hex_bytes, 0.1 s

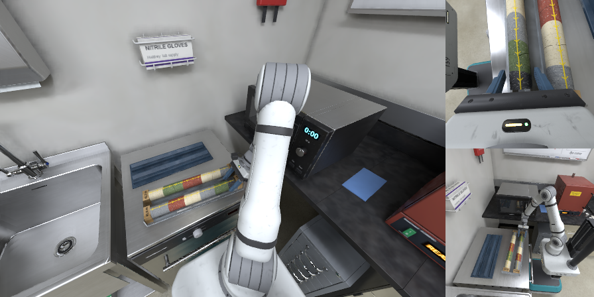R 29 626 443, -58 78 -24, -39 -1 92, 61. Base. Camera 673, 0 67 74, 100 0 0

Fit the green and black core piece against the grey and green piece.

84480070D8008008005AE800800800
